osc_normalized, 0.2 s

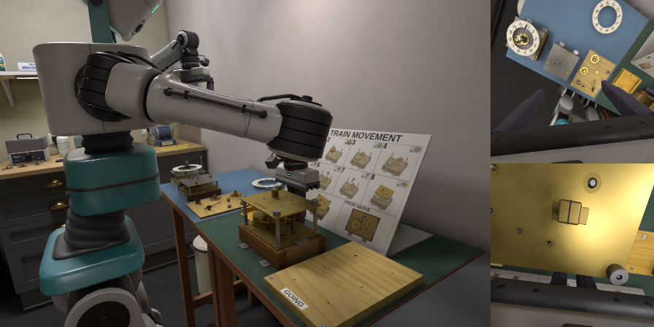R 460 -196 15, 0 0 -100, 0 100 0, 14. L 353 239 317, 0 0 -100, 61 -79 0, 128. Base. Camera 1 -772 357, 46 86 -21, 87 -49 -7

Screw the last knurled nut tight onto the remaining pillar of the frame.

[0.000, 0.000, 0.037, 0.000, 0.000, 0.000, 1.00, 0.000, 0.000, 0.000, 0.000, 0.000, 0.000, -1.00, 0.000, 0.000, 0.000]
